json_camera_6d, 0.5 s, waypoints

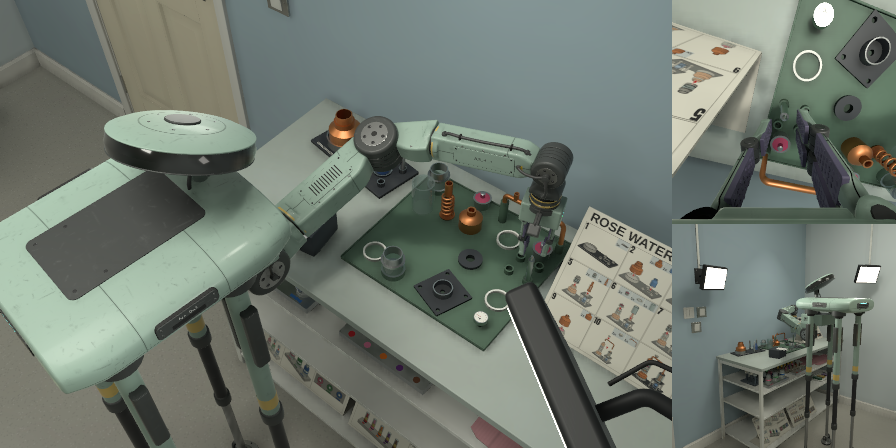R 437 48 1661, 6 66 75, -90 -29 33, 31. Base. Camera 1442, -7 -66 -75
{"arm": {"position": [0.437, 0.048, 1.661], "rotation": [-0.430, 0.693, -0.579, -0.901, -0.286, 0.326], "gripper": 0.031}, "base": [0.000, 0.000, 0.000]}

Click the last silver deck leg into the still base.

{"arm": {"position": [0.440, 0.081, 1.700], "rotation": [-0.430, 0.693, -0.579, -0.901, -0.283, 0.330], "gripper": 0.031}, "base": [0.000, 0.000, 0.000]}
